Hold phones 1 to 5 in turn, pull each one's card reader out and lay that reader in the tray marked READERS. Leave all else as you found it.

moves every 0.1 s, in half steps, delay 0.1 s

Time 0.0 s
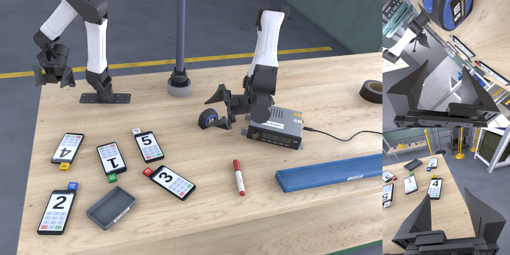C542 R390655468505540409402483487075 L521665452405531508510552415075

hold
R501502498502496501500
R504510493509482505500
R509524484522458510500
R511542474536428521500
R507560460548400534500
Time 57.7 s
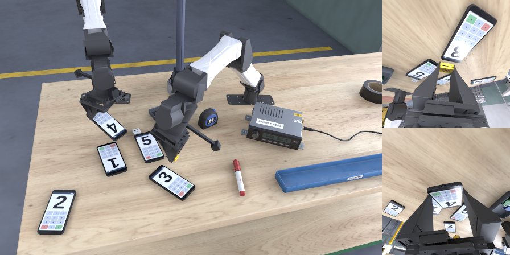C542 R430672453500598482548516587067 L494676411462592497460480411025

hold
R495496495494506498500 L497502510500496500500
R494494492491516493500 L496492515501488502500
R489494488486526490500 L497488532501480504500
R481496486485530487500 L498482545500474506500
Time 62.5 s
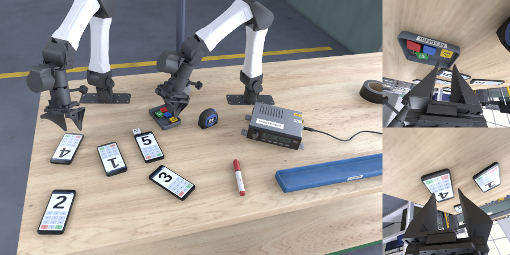C542 R411678442513589456599485499050 L490678469463587467567500426046

R538472505511494460500 L480486455500456500500
R540474505510494459500 L483492451501454498500
R540476505509494461500 L479494450501452498500
R540478505509494461500 L478496452500454500500
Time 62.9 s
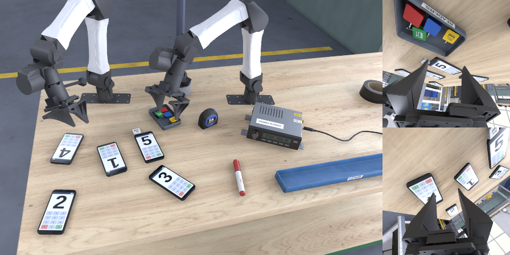C542 R419674443537585463592460500050 L486675461473587459584501447075

R541480503511494462500 L477498450500456500500
R543480504510494459500 L477502450500456500500
R541482503510494459500 L477506450500456500500
R540482505510494459500 L478508452500454500500
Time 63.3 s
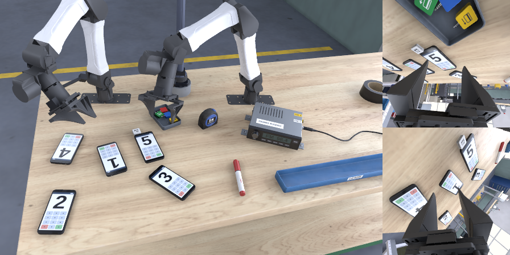C542 R427671445559575471579438500050 L481674453484587453596502472075

R538486505509492461500 L478512452501454498500
R538488505509492461500 L480514453501456498500
R531492502508494465500 L480518453499456498500
R519494499506496471500 L483520456499456498500
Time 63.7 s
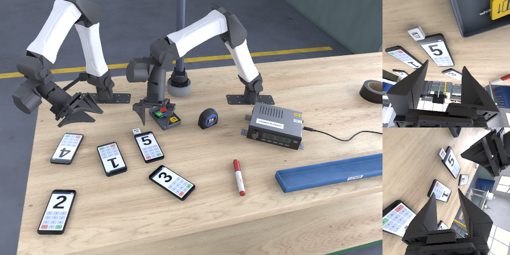C542 R434669447577560479561421498050 L477676445497587451600503499075

R511496497504498478500 L483526458500454500500
R507498496502498484500 L486528461500456500500
R503498497501500490500 L493532467501460498500
L496532476499468498500
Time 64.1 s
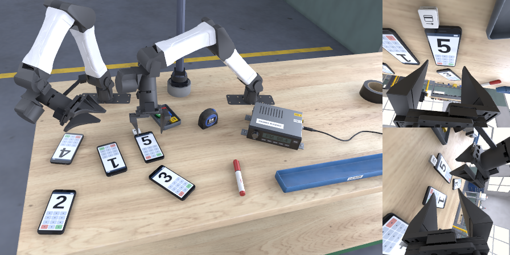C542 R436669447584551483551414496050 L473679439510588453596504526075

L501528484499476498500
L503522488499482498500
L503516490
L505512491
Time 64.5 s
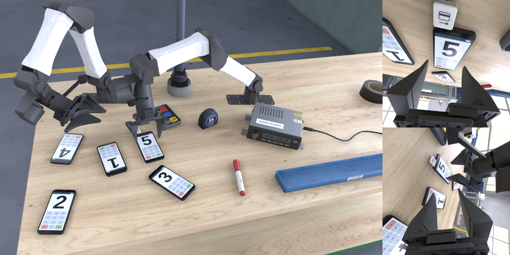C542 R436669447585550483550414496050 L472683437516588454592504539075

hold
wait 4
L507506490499500498500
L510504486498500499500
L512508487
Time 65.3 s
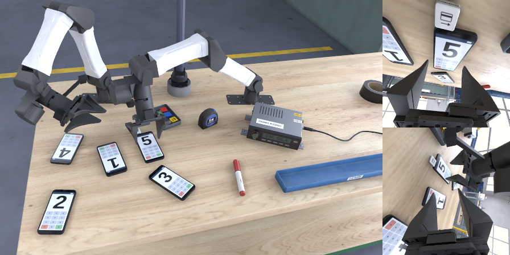C542 R436669447585550483550414496050 L472683436516587454592504539075

L511510491498500499500
L507506491
L502502492
L502500492
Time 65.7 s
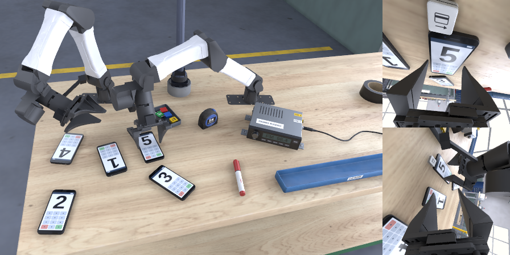C542 R436669447585550483550414496050 L473688436517588455592502539075

L502500492498500501500
hold
L502498492498500501483
hold
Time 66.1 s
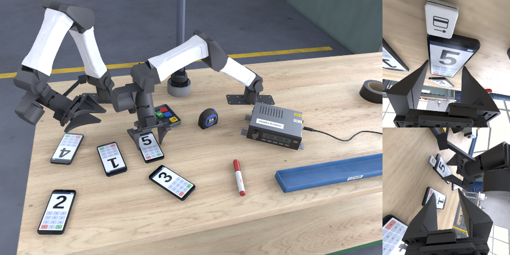C542 R436669447585550483550414496050 L473689436517588455592503539075

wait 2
L504494493498500499490
L502472492497500503500
L499446489493500509500
L496432486491500518500
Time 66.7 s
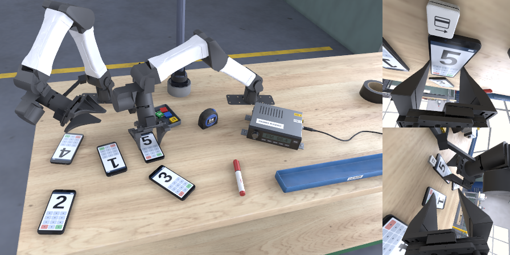C542 R436669447585550483550414497050 L474688436516587454592503539067

L492420483490500528500
L493408479487500540500
L493400475484498548500
L497400474484498549500
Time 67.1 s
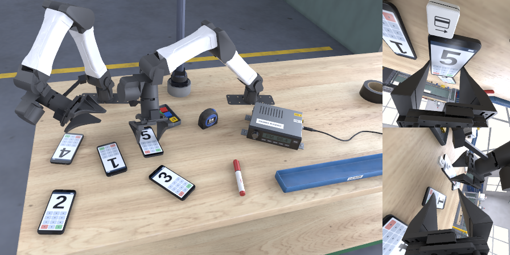C542 R436669447585550483550414497050 L473677433500586450589523539067

L501408473484500549500
L508418477484500548500
R501498496501500496500 L512424480486500548500
R514498502505498491500 L513426483486498550500
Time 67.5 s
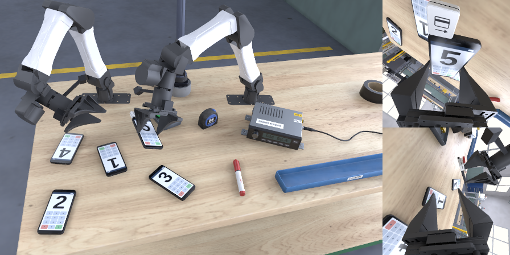C542 R437669447585550483550414496050 L474665429477579444579549538067

R529496508506496485500 L516428482483498551500
R557488510506496479500 L519432485483498551500
R585478514508496473500 L523436486483498553500
R604472515508498471500 L528444489483498553500
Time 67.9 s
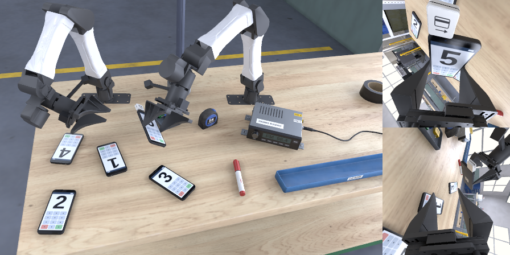C542 R446667448590540487540409493050 L479659427457566439561571534067

R609466512506498471500 L531450492481500553500
R613464511507500469500 L535458495481500553500
R616464510507500469500 L538464498481500553500
R616468510509500467500 L541470503481500553500
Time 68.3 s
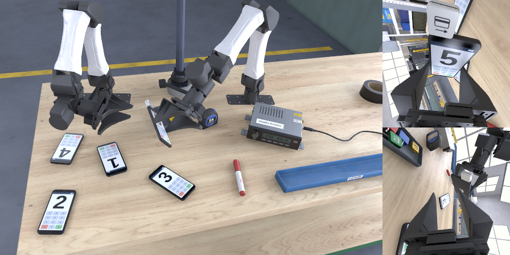C542 R467663449596524488523403489050 L486657427442547434539588529067

R615466514512498466500 L544474506481500553500
R601468518513496468500 L545486509481502551500
R582474517509494476500 L547494509483502547500
R559484511504496485500 L541496510486502542500
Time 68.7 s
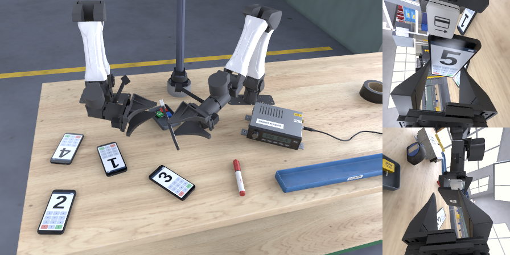C542 R486657450599506489504401485050 L495660428432525431513597522067

R542492506502498492500 L535496510488502536500
R524500503503498497500 L524492509490502528500
L515486504492502523500
L508482502
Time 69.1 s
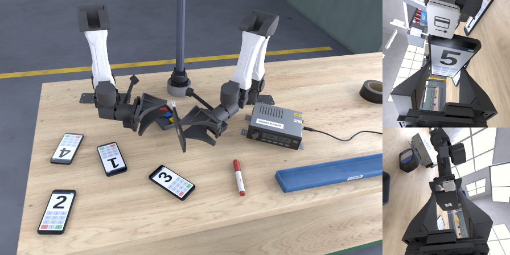C542 R491656451599502490501401483050 L500662430429512430498598519067

hold
L502482501494500507500
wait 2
R511490497494500500500
R517482499492500500500
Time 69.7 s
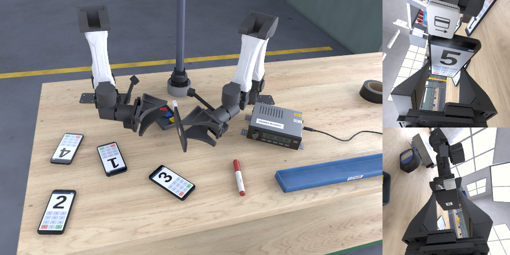C542 R491656451599502490501401483050 L500662430429510430496598518067

R519478499490500499500
R519478497490500499500
R524486494494500498500
R531494494499500498500
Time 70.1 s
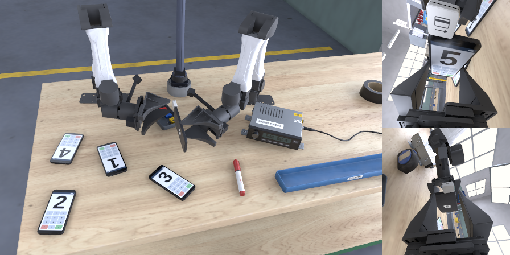C542 R494654450599503490501401487050 L500662430429510430496598518067

R529498494
R523500494502500501500
hold
hold
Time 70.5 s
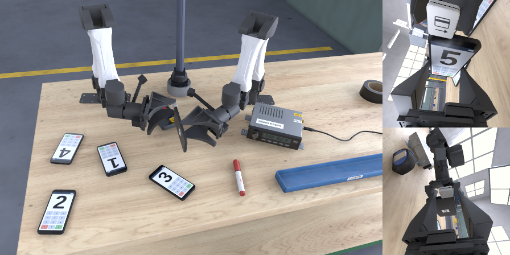C542 R498653450599502490501401487050 L500662430429510430496598518067

R505500497
R505500497500500500465
hold
hold
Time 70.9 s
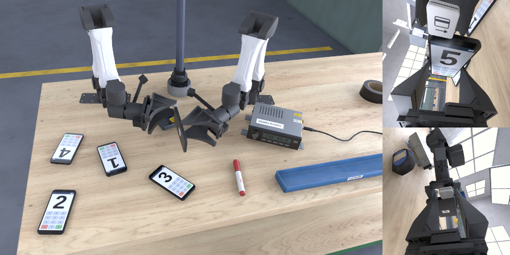C542 R499653450600502490501401486025 L500662430429510430497598518067

hold
R504500501500498500500 L503482497496498507500
R502498521498488499500 L519488478496486505500
R500496544499476498500 L537494456499474504500
R497496563499464498500 L552500440501462502500
R493496583499454498500 L569506424504452501500
R489496599497446497500 L583510411504442501500
R485496612497438497500 L595514400504436499500
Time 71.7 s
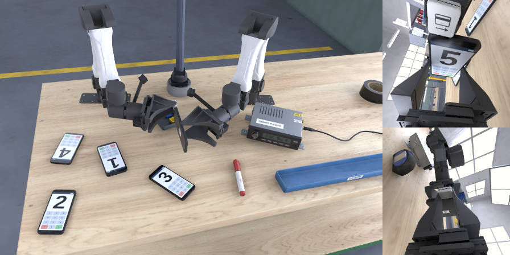C542 R499653452600501494500401487025 L502662428432511428496598519067

R481496619497434497500 L602514396505432497500
R480498584496454499500 L574504429502452501500
R484496543496476499500 L533490464499474504500
hold
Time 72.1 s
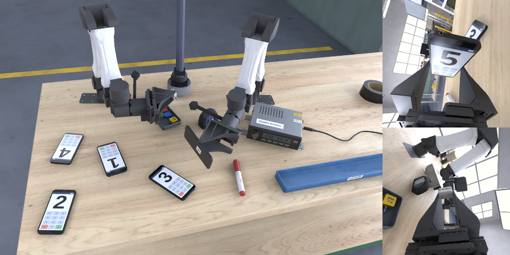C542 R496653467597500523503401488025 L516668416458518411494597523067

hold
hold
L491458489489502501500
L479444492489506495500
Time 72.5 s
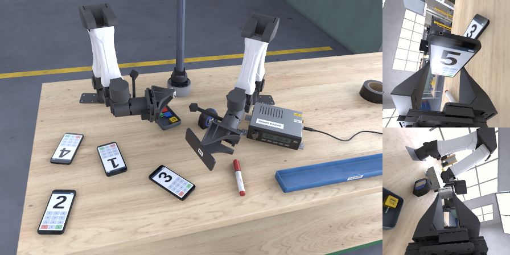C542 R496653467597500524503401489025 L516669415459520411495597524067

L470434489493506488500
L458426488497508481500
R494498498493498504500 L445422489501508475500
R489500487485498508500 L438424491502508471500
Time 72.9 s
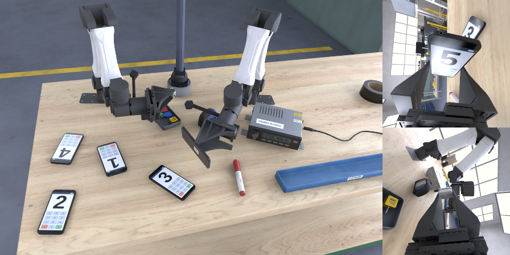C542 R496653467597502524504401489025 L510664415459532415512595530067

R479504479477496514500 L433436494504508470500
R464512473474496518500 L433448496507510469500
R442524477473494523500 L431452501507510469500
R429534480472490527500 L427456502507510469500
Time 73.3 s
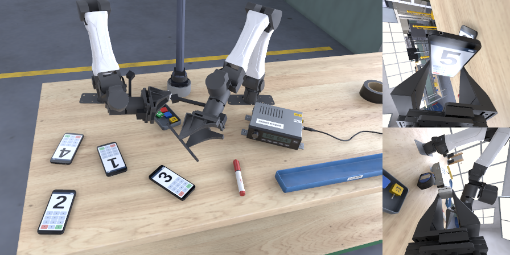C542 R490657463595517524517401504025 L500660416464550422536585538067

R417536485473488530500 L427470507509510467500
R409534485473488530500 L433484510510510465500
R402526485472490527500 L437494516510510463500
R399524484470490527500 L439500518510510465500
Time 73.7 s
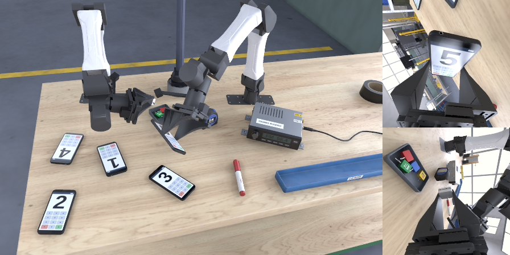C542 R473663461588539527534408522025 L489660420473566430558569543067

R394524485470492527500 L442506521512510466500
R391524488469492529500 L445514524512510466500
R389526496470492527500 L449522527510510463500
R389524504470492527500 L452532530510510463500
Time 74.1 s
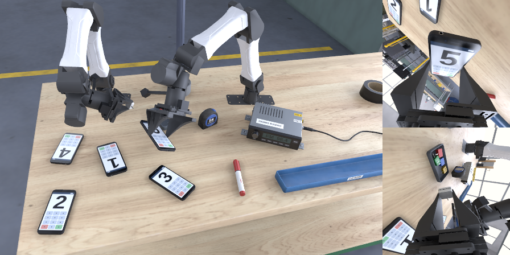C542 R453668460578558523546421540025 L480665425487578439576547544067

R388524506470492527500 L458540532512510464500
R389524510472492527500 L464548533513510462500
R390524515472492527500 L472556532513510462500
R395522518472492527500 L477560531511510462500
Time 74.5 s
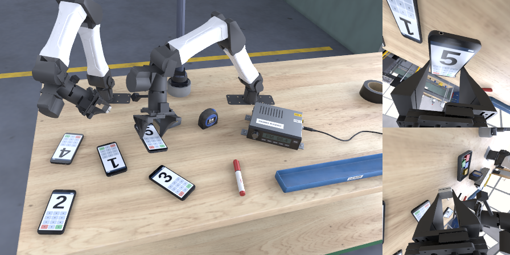C542 R432672461566574514556440557025 L474676433504586448588521543067

R414518517475494524500 L485554523509510467500
R437514511479494521500 L492542514507508475500
R460508508485496515500 L496538505502504484500
R478504504488496511500 L498538499500502492500
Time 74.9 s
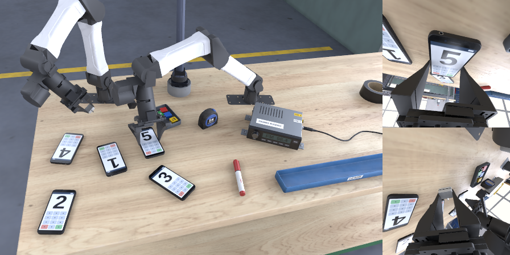C542 R419675463555583506561456566025 L473685437517587454592503539067

L498538499499502496500
R495502503 L499536504501502496500
L503528503
R497502503498500501500 L505524504502502494510
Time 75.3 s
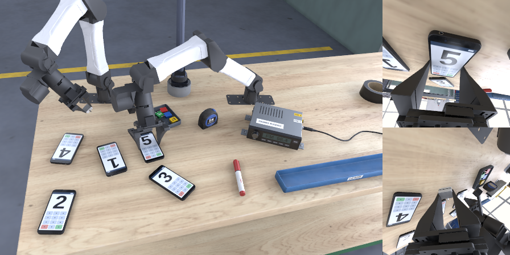C542 R418675463553585504561458567025 L473689436517587454592502539067

L503524505
hold
hold
R497502497
R491506481495498505500
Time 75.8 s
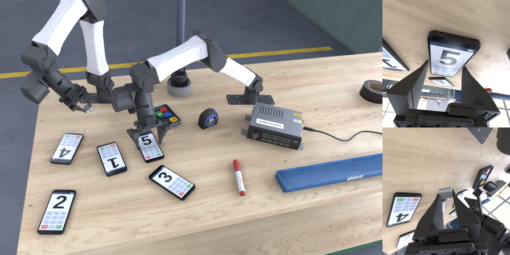C542 R418675464553585504561459568025 L473689437517587454592502539075

R488508463489494509500 L503520503
R499512444483494516500 L501500502501502496500
R525512434476494520500 L504474501501500498500
R565510448473496522500 L523444486498492501500
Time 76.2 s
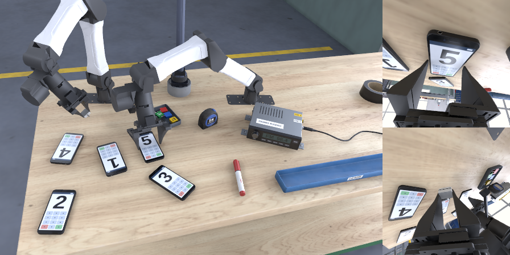C542 R419677455546589498561470573025 L474687436518587455592501539075

R601508474474496518500 L544428471496484505500
R622504503480496513500 L577436455496478505500
R624502518483498510500 L601452445495476505500
R625502529487498509500 L617472448497474503500
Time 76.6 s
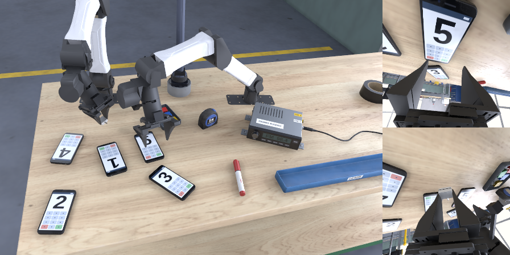C542 R440678452538591485561487578025 L485680430523587457587502549075

R623502535488498507500 L614486449498476501500
R621502536490498506500 L597500457499480502500
R622500539491498504500 L581508465500482500500
R620502544493498504500 L559510475499484502500
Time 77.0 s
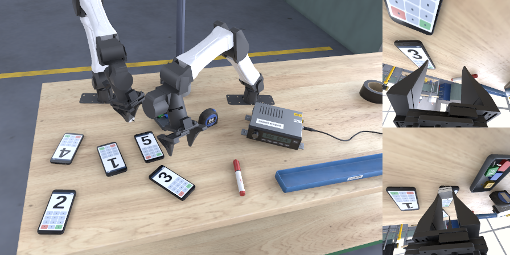C542 R464678458536591479561494579025 L504680421529587460579502561075

R617504548492498506500 L538506484497486503500
R615504543492498506500 L521498491
R602504535491498504500
R576508526
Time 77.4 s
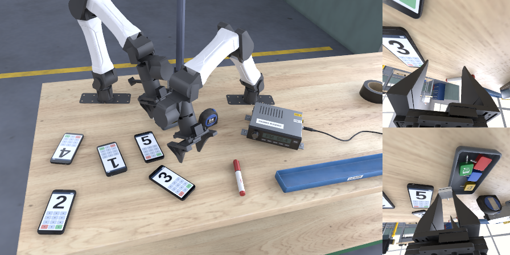C542 R484680467532592476560500580025 L509683420531587462576502566075

R548510516494500500500 L503488497
R527508508496500501500
hold
hold
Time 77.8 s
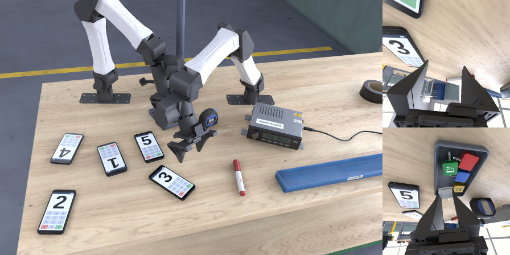C542 R489682469530592475559503580025 L509683420531587462575502566075

hold
R512506489499502498500
R511514482501502498500
R508520486
R503522490
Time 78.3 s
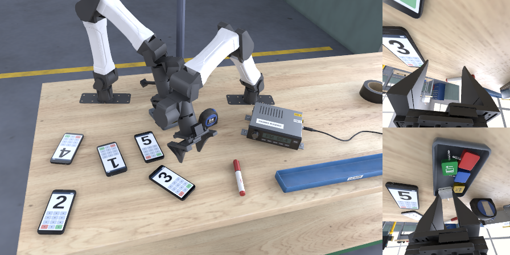C542 R490683468531592475560502580025 L509683420531587462575502566075

R499528496502500501500
R494536498
R494534500
R496526501501500502500
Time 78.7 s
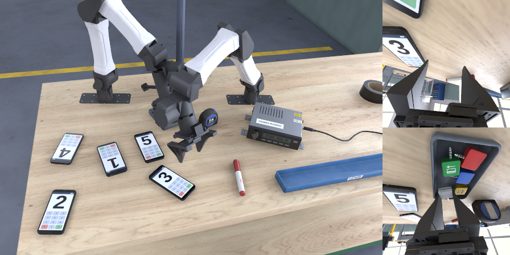C542 R491687467531592475560502580025 L509683420531587462575502566075

hold
R493516502501500502510
R491516504503500505506
hold
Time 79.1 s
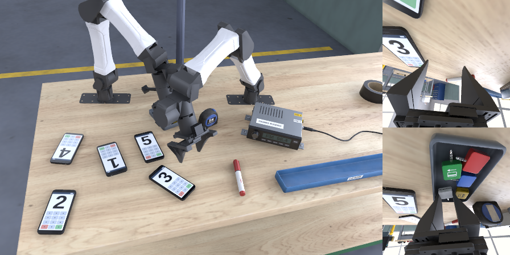C542 R491688466532591474560501580025 L509683420531587462575502566075

hold
hold
hold
R498490499500500500500 L512476489497494503500
R503468497499500498500 L524464482497490503500
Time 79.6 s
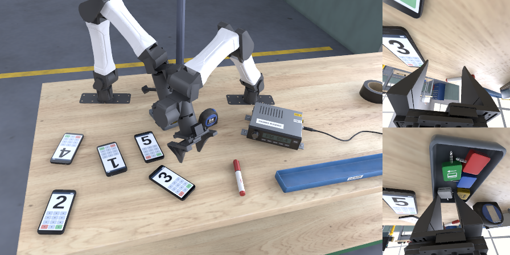C542 R491688466532591474560502580031 L509683420531587462575502566075

R505450497 L541450472497488503500
R507442498497504495500 L553442465497486503500
R495448496496514493500 L556442464495486503500
R478462498495526495500 L550448469497486503500
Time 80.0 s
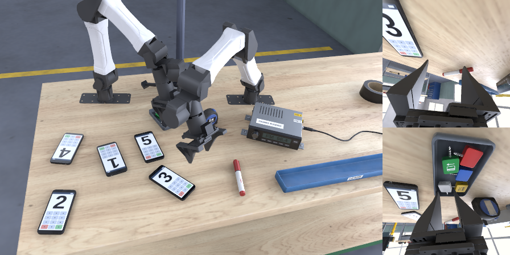C542 R490681467531591473563502578031 L518677414535587465569501572075

R466474501493532494500 L538466475498488501500
R459486499493534494500 L528482483499490502500
R459500499493532494500 L515494490499492502500
R467508499495528495500
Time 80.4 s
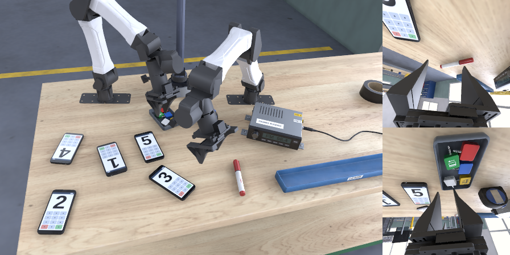C542 R484677466528589464577501564031 L524673412536587467565502576075

R481512501495520495500
R491510502
R498506501497506497500
hold
